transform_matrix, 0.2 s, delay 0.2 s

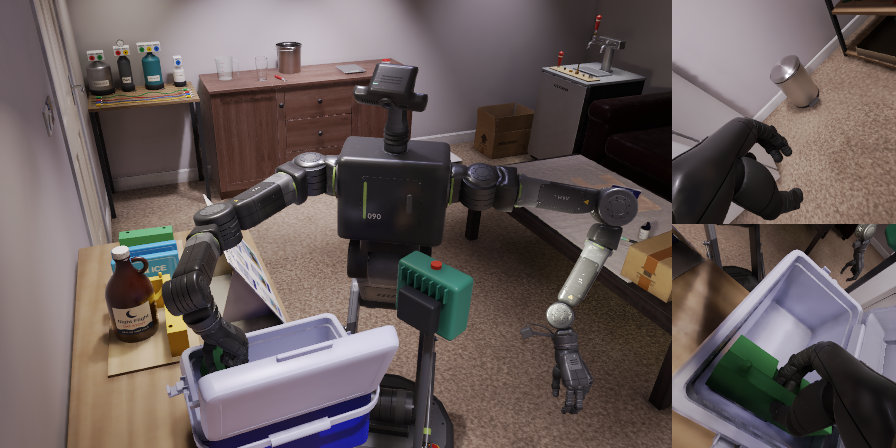R 561 -303 988, 14 -26 -96, -52 80 -29, 15, tips 15 33 124, 23 63 125, 6 63 125, -10 42 56, -22 42 51. L 252 480 713, 0 0 -100, -94 -35 0, 40, tips 15 -19 125, 24 -74 125, 7 -75 125, -10 -40 66, -22 -39 59. Base. Camera 1376 78 1817, -86 -15 -49, -17 99 0
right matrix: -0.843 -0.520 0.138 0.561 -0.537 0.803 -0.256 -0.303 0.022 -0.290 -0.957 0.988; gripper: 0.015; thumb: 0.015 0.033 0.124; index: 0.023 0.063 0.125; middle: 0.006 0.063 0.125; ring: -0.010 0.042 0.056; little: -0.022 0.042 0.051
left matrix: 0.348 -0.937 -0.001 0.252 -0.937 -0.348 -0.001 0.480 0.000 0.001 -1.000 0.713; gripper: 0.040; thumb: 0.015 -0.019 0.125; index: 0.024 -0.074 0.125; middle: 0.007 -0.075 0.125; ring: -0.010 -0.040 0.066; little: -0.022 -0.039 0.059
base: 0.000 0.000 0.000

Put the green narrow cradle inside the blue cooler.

right matrix: -0.843 -0.519 0.142 0.566 -0.538 0.804 -0.255 -0.307 0.018 -0.291 -0.957 0.906; gripper: 0.000; thumb: 0.016 0.048 0.119; index: 0.022 0.054 0.123; middle: 0.006 0.055 0.121; ring: -0.010 0.043 0.056; little: -0.021 0.041 0.052
left matrix: 0.348 -0.937 -0.001 0.252 -0.937 -0.348 -0.001 0.480 0.001 0.002 -1.000 0.713; index: 0.024 -0.075 0.125; middle: 0.006 -0.075 0.125; little: -0.021 -0.039 0.060
